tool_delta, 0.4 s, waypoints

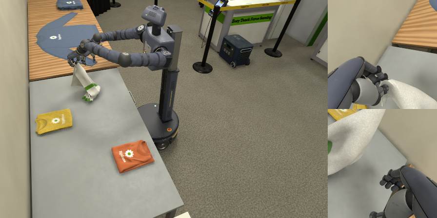R -545 1059 1608, 0 100 0, -81 0 -58, 59, tips 15 10 125, 21 84 126, 4 84 125, -13 85 121, -27 87 109. L -588 954 1413, -8 100 2, 99 8 -15, 0, tips 17 -48 121, 26 -56 125, 4 -56 125, -12 -51 122, -28 -52 109. Base. Camera 2026, 6 69 72, 100 -8 0

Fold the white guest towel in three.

R500500500500500500501t500500500m500500500r500500500 L502499500500500501500t501478488i494518492m500508496r500500500l500500500 B500500500
